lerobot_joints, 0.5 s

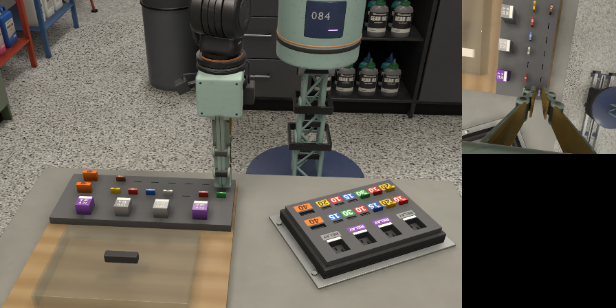R joints 18 61 85 0 34 -107, 881 -269 54, 0 0 -100, -100 1 0, 16. Torso joints 285. Base. Camera 1729 -198 659, -84 -5 -55, -6 100 0
{"j1.pos": 17.5, "j2.pos": 61.2, "j3.pos": 84.5, "j4.pos": 0.1, "j5.pos": 34.2, "j6.pos": -107.2, "grip.pos": 9, "t1.pos": 284.6, "forward.pos": 0.0, "left.pos": 0.0, "turn_left.pos": 0.0}

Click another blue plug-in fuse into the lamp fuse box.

{"j1.pos": 17.5, "j2.pos": 61.3, "j3.pos": 84.6, "j4.pos": 0.1, "j5.pos": 33.9, "j6.pos": -107.2, "grip.pos": 0, "t1.pos": 284.7, "forward.pos": 0.0, "left.pos": 0.1, "turn_left.pos": 0.0}
